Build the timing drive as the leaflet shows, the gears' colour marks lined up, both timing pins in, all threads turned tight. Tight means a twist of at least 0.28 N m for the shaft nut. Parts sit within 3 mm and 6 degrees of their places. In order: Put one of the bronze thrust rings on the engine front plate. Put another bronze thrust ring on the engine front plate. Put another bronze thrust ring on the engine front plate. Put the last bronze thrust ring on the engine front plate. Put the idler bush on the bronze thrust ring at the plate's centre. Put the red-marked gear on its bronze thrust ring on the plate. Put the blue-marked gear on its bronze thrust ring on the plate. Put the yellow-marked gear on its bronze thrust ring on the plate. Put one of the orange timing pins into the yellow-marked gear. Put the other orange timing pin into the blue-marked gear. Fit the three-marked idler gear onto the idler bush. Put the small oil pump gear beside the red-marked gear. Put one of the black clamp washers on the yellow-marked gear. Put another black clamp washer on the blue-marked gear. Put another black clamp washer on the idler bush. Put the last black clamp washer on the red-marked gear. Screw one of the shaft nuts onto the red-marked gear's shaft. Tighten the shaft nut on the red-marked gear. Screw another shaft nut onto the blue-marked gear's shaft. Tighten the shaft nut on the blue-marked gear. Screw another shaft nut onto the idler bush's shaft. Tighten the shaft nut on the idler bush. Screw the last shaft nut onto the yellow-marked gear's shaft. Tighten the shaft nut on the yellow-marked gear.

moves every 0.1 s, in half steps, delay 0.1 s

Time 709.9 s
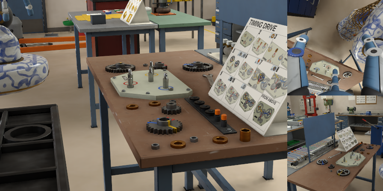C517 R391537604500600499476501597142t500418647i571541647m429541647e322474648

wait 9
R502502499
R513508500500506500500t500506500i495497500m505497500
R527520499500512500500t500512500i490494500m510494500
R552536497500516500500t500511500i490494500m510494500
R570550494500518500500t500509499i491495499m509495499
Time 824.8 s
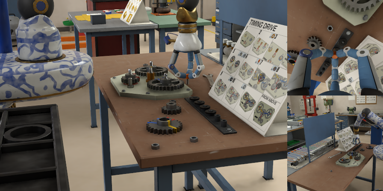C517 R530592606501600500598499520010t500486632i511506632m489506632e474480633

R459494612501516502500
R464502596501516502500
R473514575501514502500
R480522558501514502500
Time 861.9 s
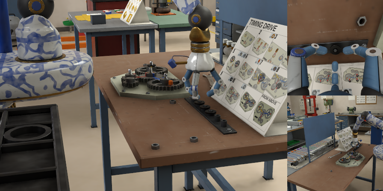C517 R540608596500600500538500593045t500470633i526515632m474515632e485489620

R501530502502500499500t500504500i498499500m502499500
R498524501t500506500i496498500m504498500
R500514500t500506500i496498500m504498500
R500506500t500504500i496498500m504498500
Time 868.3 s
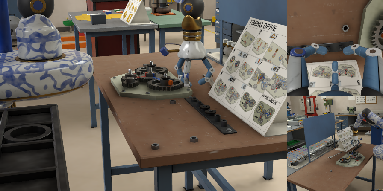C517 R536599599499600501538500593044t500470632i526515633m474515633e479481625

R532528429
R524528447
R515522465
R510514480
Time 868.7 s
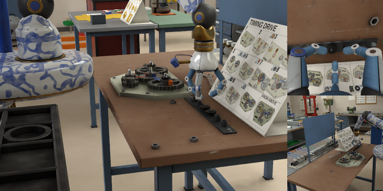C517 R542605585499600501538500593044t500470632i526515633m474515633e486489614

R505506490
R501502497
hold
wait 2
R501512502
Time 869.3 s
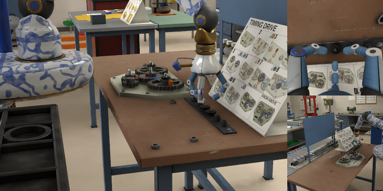C517 R543606583500600500538500593044t500470632i526515633m474515633e488491612

R501524502
R501530502
R500530500t500504500i498498500m503499500e508522506
R500524500t500506500i496497500m505498500e508518504
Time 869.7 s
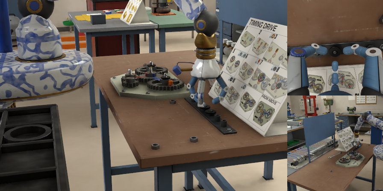C517 R543610584500600500538500593044t500470632i526515633m474515633e489494612

R500514500
R500506500t500504500i496498500m504497500
Rt500503500i496498500m504497500
R500500500i496498500m504497500
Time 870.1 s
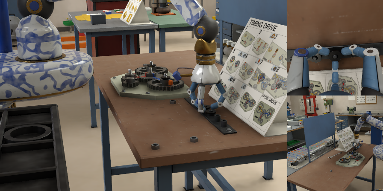C517 R543614584500600500538500592034t500476632i522513633m479513633e490496612

Rt500498500i499500500m501500500
Rt500501498i496498497m504498497
R500500500498500501500t500504497i493496495m508496495
Rt500506497i491495495m509495494
hold
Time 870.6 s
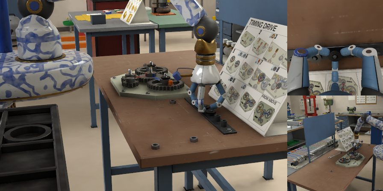C517 R543614584500600500538500593029t500477631i520511632m481511632e490497613

R500496500i492496496
R500486500
R499470503m507496496
R493452511
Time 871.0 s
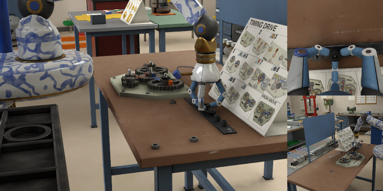C517 R543612584500600500538500592029t500477632i520511632m481510632e490496613

R486442526
R471446561
R456458592e456446560
R449466607e449450567
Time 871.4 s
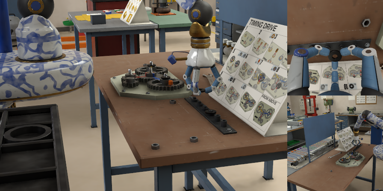C517 R539602593500600500538500593029t500477632i520511632m481510632e484487617

R448470610e446456564
R448472610e445462560
R446472612e442464559
R448474610e443468554
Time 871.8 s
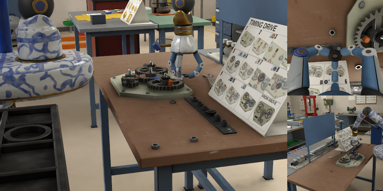C517 R527595616501600499538500592029t500477632i520511632m481510632e473477631

R448476610e441474550
R448482612e443480548
R448490612e448488546
R448496610e452492544
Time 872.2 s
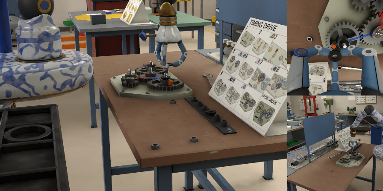C517 R516591639500600499538501593029t500477632i520511632m481510632e460471642

R449502603i493495496e456498543
R455510590e465506540
R463520577e477512536
R474526558e489516529
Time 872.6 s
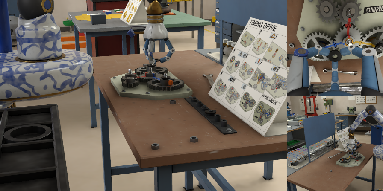C517 R506592659500600499538501593029t500477632i520510632m481510632e451470651

R480528541e495516523
R486522526e499514515
R491514518502500499500e499508509
hold
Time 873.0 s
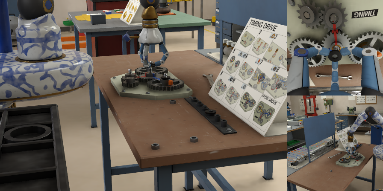C517 R502597667500600499538501592029t500477632i520510632m481510632e449474657

hold
hold
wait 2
R500502500
R499506498
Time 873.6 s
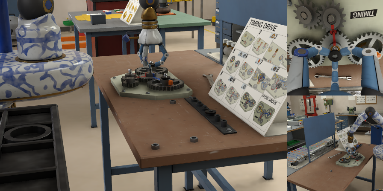C517 R502598668500600500538500593029t500477632i520510632m481510632e449474657

R499508498
R499510498
R500510500
R500510500
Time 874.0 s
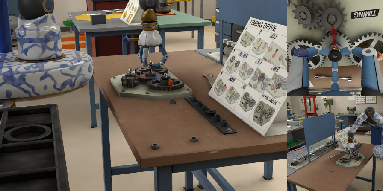C517 R502599668500600500538500593029t500477632i520510632m481510632e450475657

R500510500
R500510500
R500510500
R499510498
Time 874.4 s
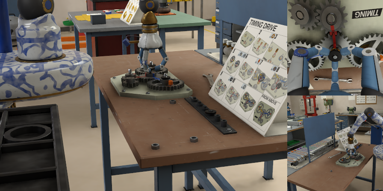C517 R502602668500600500538500593029t500477632i520510632m481510632e451476658

R499508498
hold
R500500500
hold
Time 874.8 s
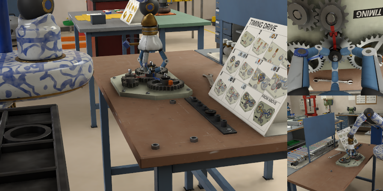C517 R502603668500600500538500593029t500477631i520510632m481510632e452477658

hold
Rt500503499i496498498m503498498
R500498500t500501500i499500500m501500500
R500496500t500499500i501500500m499500500
R500492500t500498500i501500500m499501500
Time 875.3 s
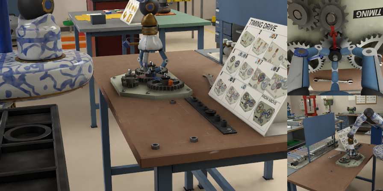C517 R502603668500600500538500593031t500476632i521511632m480511632e452477658

R500482500t500497499i502501499m498501499
R499468498t500501499i499500499m501500499
R501456496t500496500i504503500m495503500
R507452485
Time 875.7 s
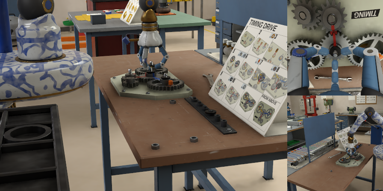C517 R502598668500600500538500593033t500475631i522512631m479512631e450475657

R532468429t500496501i504503501m495503501e515480465
R558488371t500498501e547490447
R566498356e562498440
R558500369e557504444
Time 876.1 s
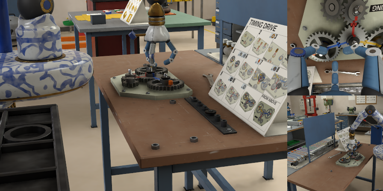C517 R510593650500600500538500592044t500470632i526515632m474515632e453470649

R552504378e553510447
R552508378e555516447
R555512379e557522446
R555516379e558528443
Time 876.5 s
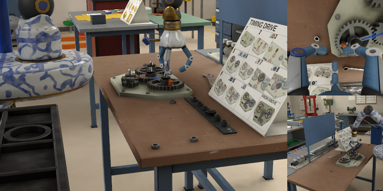C517 R522594624500600500538500593044t500470633i526515632m474515632e465472637

R554518381e557532440
R553516380e554536436
R553516380e551542435
R550518385e547544435
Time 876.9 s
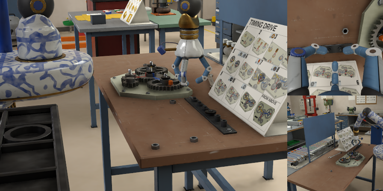C517 R533598598499600500538500593044t500470633i526515632m474515632e477479625

R546520397e540546439
R541520411
R531524432
R523526450
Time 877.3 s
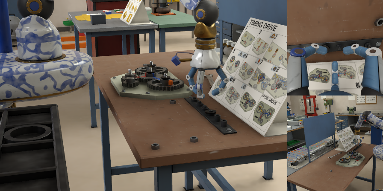C517 R543602578499600500538500593044t500470633i526515632m474515632e486489612

R516522467
R510514480
R503506490
R501502497
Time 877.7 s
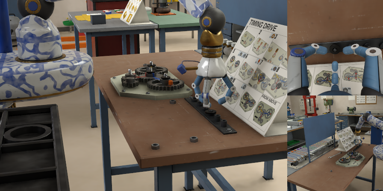C517 R546606571500600500538500592044t500470633i526515632m474515632e490495606

hold
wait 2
R501510502
R501522502
R501530502
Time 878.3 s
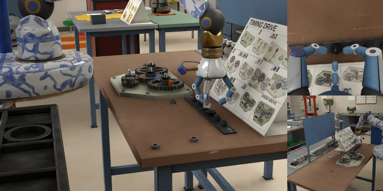C517 R546607571500600500538500592044t500470633i526515632m474515632e490496605

R501532502i498499500m502499500
R500524500t500503500i496498500m504498500
R500516500i496498500m504498500
R500506500t500505500i496498500m504498500
